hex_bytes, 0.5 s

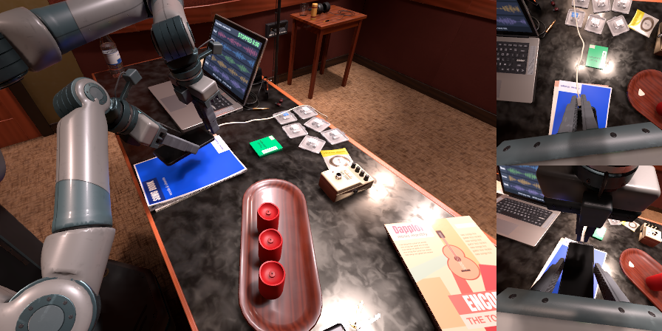R -176 439 541, 48 74 47, 71 -1 -71, 73. L -110 441 607, 17 97 18, 72 0 -69, 10. Camera 560, -1 70 71, 100 2 0

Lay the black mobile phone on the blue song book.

80080080080080080081B78E7B97E5800800800FFA
